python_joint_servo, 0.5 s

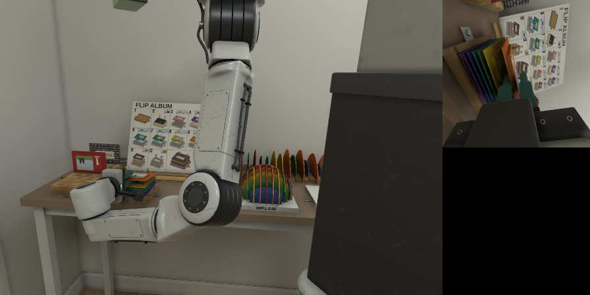R joints -151 30 123 88 -117 -65 17, 643 177 48, 83 -54 -12, 10 -7 99, 15. Torso joints 489. Base. Camera -217 330 372, 84 -49 -25, -49 -87 4
arm.servo_j([-2.642, 0.528, 2.153, 1.529, -2.039, -1.137, 0.295])
arm.gripper.move(0.015)
torso.move(0.489)
base.move(0.000, 0.000, 0.000)

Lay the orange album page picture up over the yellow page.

arm.servo_j([-2.654, 0.549, 2.140, 1.521, -2.057, -1.170, 0.307])
arm.gripper.move(0.012)
